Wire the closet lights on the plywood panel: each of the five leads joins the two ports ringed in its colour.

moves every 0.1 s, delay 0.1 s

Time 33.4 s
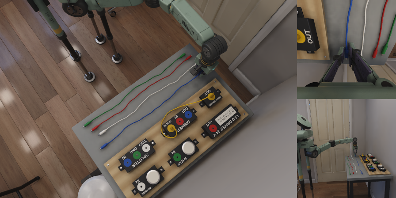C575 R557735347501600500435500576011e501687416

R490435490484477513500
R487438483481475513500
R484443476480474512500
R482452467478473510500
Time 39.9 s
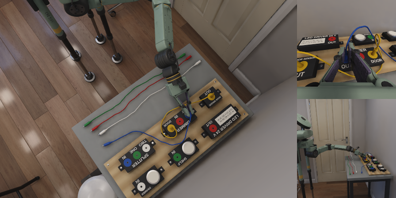C575 R539728298542538418411500454008e502705437

R503520501503499502500e500499500
R502510501e500491499
R502500501e500486498
R502498501e500486497
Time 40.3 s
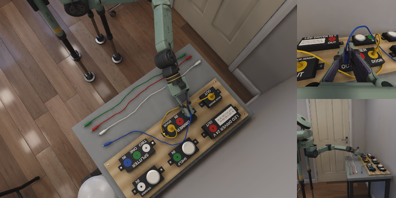C575 R540728298542537418411500454008e502706438

Re500492498
hold
hold
R501499502501500499514
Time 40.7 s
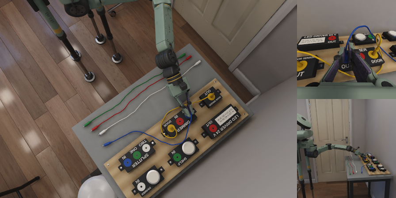C575 R540728298542541419411499454008e502703437

hold
R501500502
hold
hold
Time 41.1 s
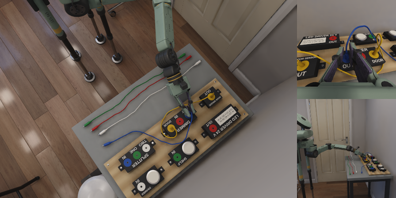C575 R540728298542541419411500454019e502702437

R499500501
R496494506
R492485513
R487472517
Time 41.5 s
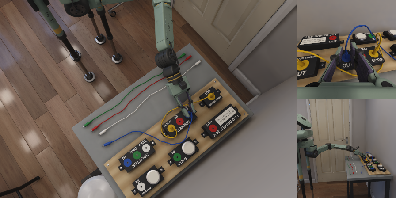C575 R539727299542541419411500454022e502702438

R482461516501498500500
R475451509505492503500e493454497
R468447500510486506500e490435477
R459451488513481509500e493445451
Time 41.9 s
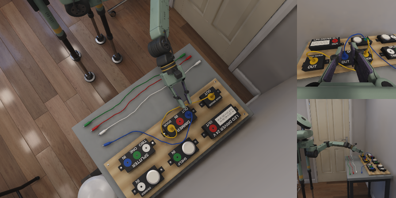C575 R532712305546544423414500449022e500690443

R452459480513478511500e498472429
R445471473514475514500e495484410
R442484470514474516500e480474404
R443496469513473517500
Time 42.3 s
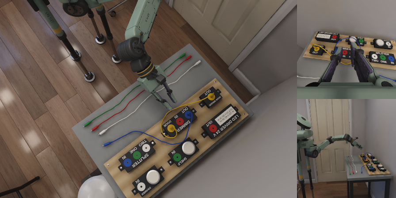C575 R513694299557564449433500426022e497674416

R445503470510473518500
R447512470508473519500
R451519472507474519500
R451526472505474520500
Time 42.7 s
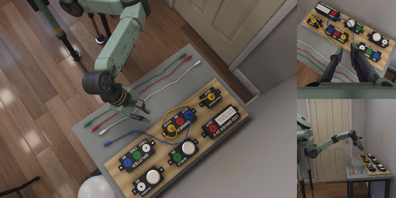C575 R490695286550585482467500406022e483667381

R453532473502474521524
R455538475500474521500
R457542476498475520500
R463544479497477517500
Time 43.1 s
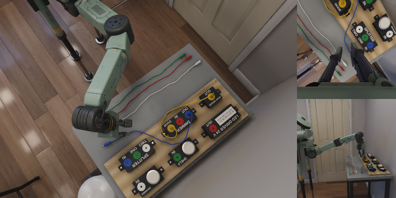C575 R469709275524597502506500400026e468675359

R467545483496480515500
R475542487495484512500
R483536491496489509500
R491528496497493506500
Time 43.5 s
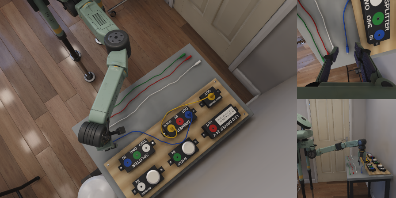C575 R455727267502600501535500406046e467687353

R496521498498496503500
R500512499
R500505500
R500501500
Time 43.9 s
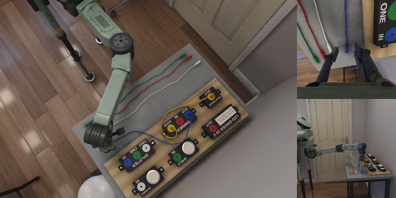C575 R452737266496600498541500409046e470693354

hold
hold
R499503500500500501476
R499506500500500502500
R499510500
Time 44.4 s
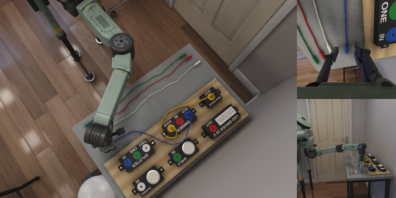C575 R452737266496600498541500409045e470694354

R500512500
R500512500
R500510500
R500506500
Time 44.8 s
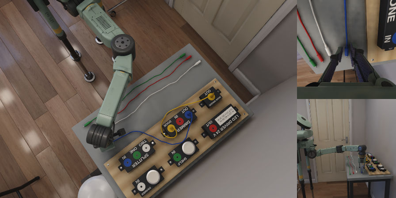C575 R452741266495600498541501409022e471696354

R500504500
hold
R500501500500500500478
hold
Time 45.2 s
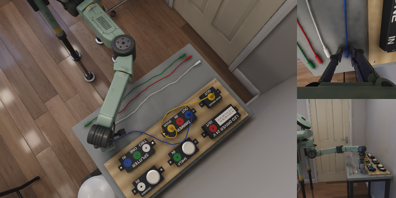C575 R452744266495600498541500409022e471697355

hold
hold
hold
hold
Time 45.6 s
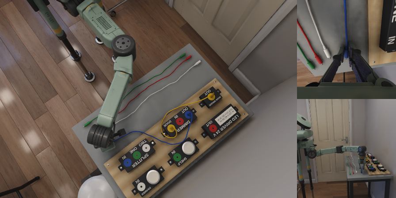C575 R452744266495600498541500409011e471697355

hold
hold
R500490500500501499500
R501480499500503497500
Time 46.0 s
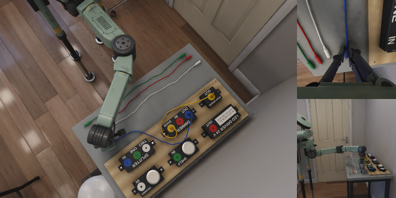C575 R452744266495600498541501409010e471697355

R502472496503509491500
R503471494505515485500
R504469492505520479500
R507469490504523476500
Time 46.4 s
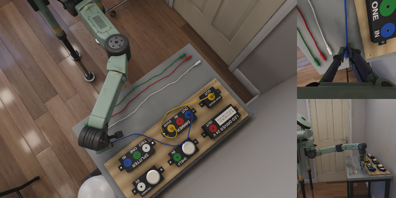C575 R453734264507600502529500404010e465690351

R509472488503524474500
R511477487501524474500
R513481486498524474500
R516485485496524475500e510490510
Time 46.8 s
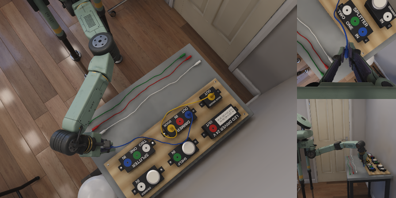C575 R456722260542591497495500400010e455680347

R518491484494524475500
R520497483492524477500
R521503483490523478500
R520508484489521481500e530509519
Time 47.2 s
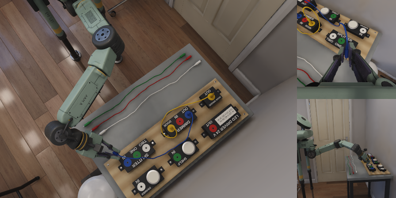C575 R464718253567569471460500408010e461676352

R517513485490519484500e528516516
R514515488491515488500
R511515491493510492500
R508513494496506496500
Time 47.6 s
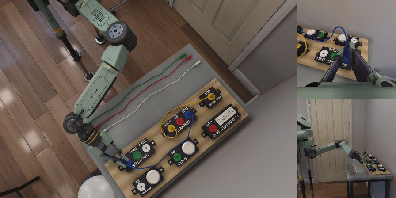C575 R471723246569546444437500423010e472681359

R505510496498503498500
hold
hold
R500500500
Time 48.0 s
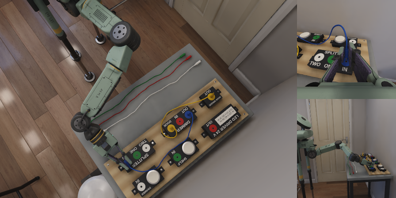C575 R473727244567540438432500426010e474683360

hold
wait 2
R501504500
R501508500
R500510500
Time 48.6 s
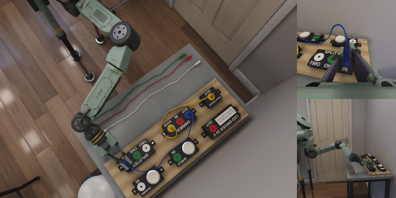C575 R474728245567540438432500426010e474683360

R499509500
R500506500
R500504501
R498503502
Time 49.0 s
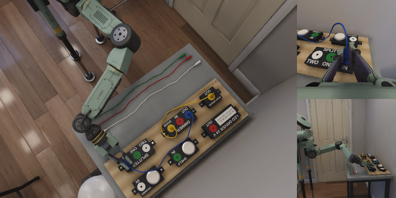C575 R474731244567540438432500426010e474685360

R496503504
R494503505
R494504506
R495507505
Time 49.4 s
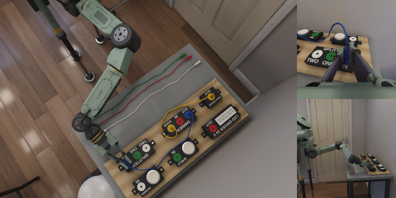C575 R473731245568539437432499426011e474686360

R498511502
R499513501
R499514501
R499513501
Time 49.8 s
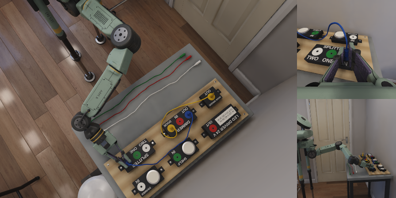C575 R472732246568538437433499426010e474686360

R499512501
R499506501
R499500501
R499498501
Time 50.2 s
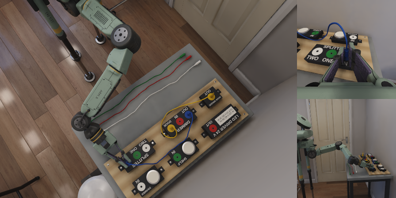C575 R472732246568539438433499426010e474687360

hold
hold
R499499501501500500511
hold
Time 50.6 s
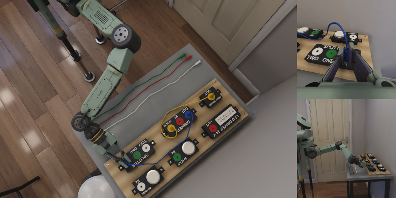C575 R472732246567540438432500426010e475686360

R499500501
hold
hold
R499499501
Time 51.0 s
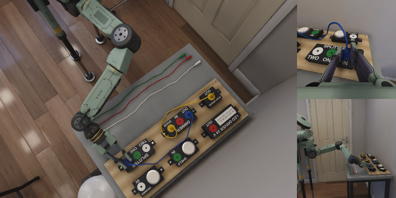C575 R472732246567541438432500426022e475686360

R494493506
R489485512
R487473521500501500500e504478513
R490464529500503500500e509470524
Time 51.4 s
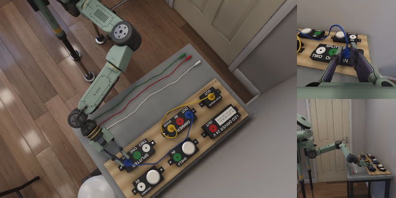C575 R468728250567541438432500427022e475684361

R502459539500509500500e529479547
R514460548501517501500e547496571
R526466553503522502500e555519589
R531472553504524503500e545524597
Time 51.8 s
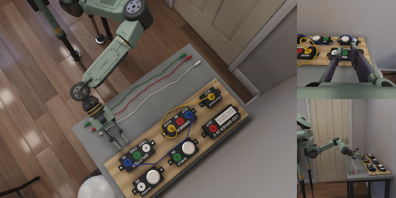C575 R470711268555542428420500440022e487676380

R535479552507525504500e528514598
R537483551510526504500
R534489546511526504500
R534492542512525503500
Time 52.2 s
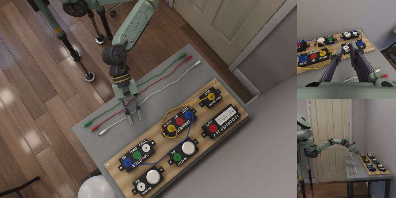C575 R485704289524554419404501472022e500682420

R535494540513525502500e502519533
R537497542515527501500e503520516
R539501545517529500500e503514502
R541504547519530498500e502505492
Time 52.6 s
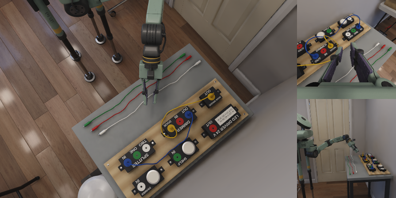C575 R500702308494570429401501510022e500687436

R540507545519530496500
R543509546519530493500
R544512548519529490500
R546517549519528487500
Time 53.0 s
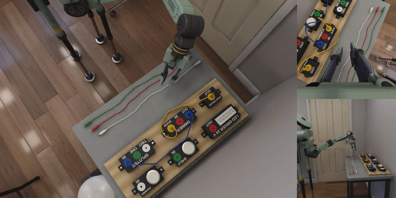C575 R517705327475587458414500551022e501688431

R547521548518525486524
R548525548517520485500
R546528546514514485500
R544531542513508486500
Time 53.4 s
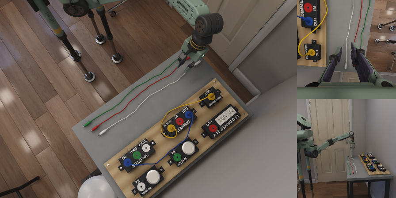C575 R537714347485598487435500576030e500684426

R540534536511502488500
R533535529508500490500
R525532522506500492500
R515526512504500495500
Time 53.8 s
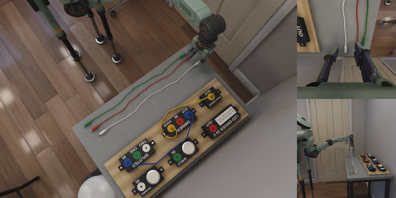C575 R552728361500600501438499579046e501686431

R508522506502500497500
R503513502501500498500
R501505501
hold
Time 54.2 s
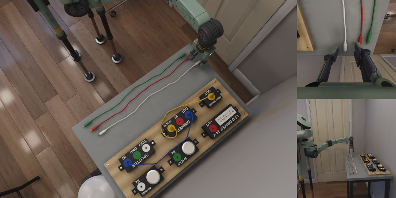C575 R555735363504600504439499579046e501689433

hold
hold
R501507498500501500476
R501513496499502500500
R501516496
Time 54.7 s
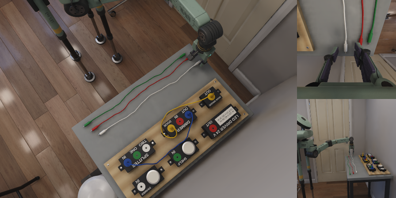C575 R556737363504600504439500580044e501689433

R500513499
R500511500
R500510500
R500508500
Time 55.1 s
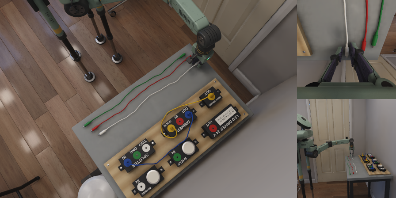C575 R556742362504600503440500580022e502692434

R500504500
R500501500
R500500500500500500478
hold
hold
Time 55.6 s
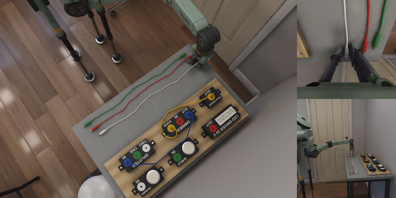C575 R556744362504600503440500580021e502694434

hold
hold
hold
hold
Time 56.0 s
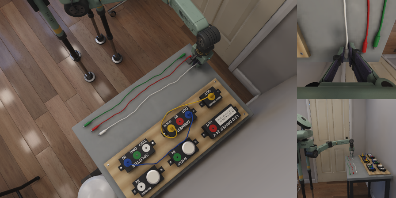C575 R556744362504600503440500580011e502694434

hold
R498491497
R496481492500499500500
R490472482500496500500
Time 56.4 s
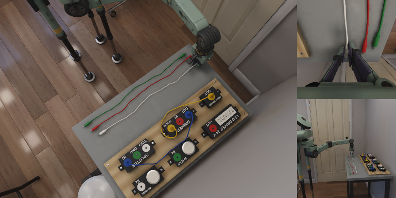C575 R556743362504600503440500580010e502693434

R484468472501493500500
R478466460501489500500
R473466451500486500500
R471469445500485500500
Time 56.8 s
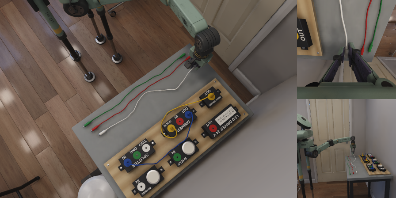C575 R549730350504600504432500574010e501686424

R471472444500484500500
R471474442499483501500
R471477442497482502500
R471479443492482503500
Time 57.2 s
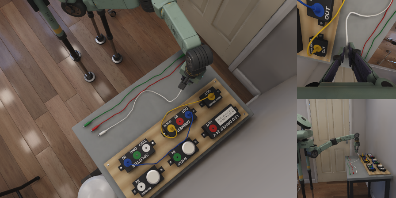C575 R537717326502600504417499555010e496679402

R471480443487482505500
R471481442484482506500
R473483442482483505500
R472485441479484504500
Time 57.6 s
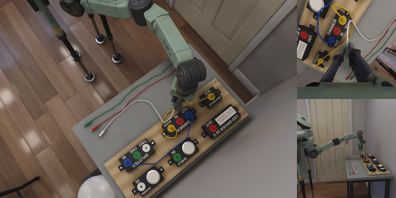C575 R524708302496599489405499531010e490677386

R472486442478486504500
R472487440476488503500
R472490440476490502500
R473493441475494501500
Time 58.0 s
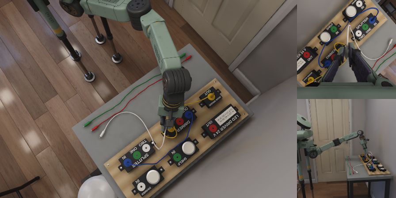C575 R511702276495591458401500510010e489679382

R473495439475498501500
R474499438476500501500
R475504438477500501500
R477511439477500500500
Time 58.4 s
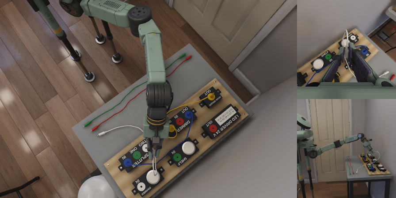C575 R501700254496575434400499504010e488685377

R479519441479500500500
R483532450482500500500
R488542462485500499500
R495543479490500499500
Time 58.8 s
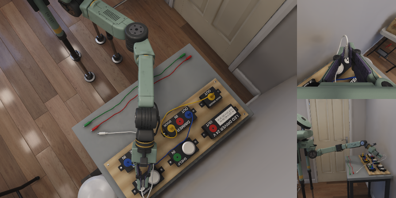C575 R490708226495550413400499505010e483698367

R498540491494500499500
R500531498
R500522500
R501513501
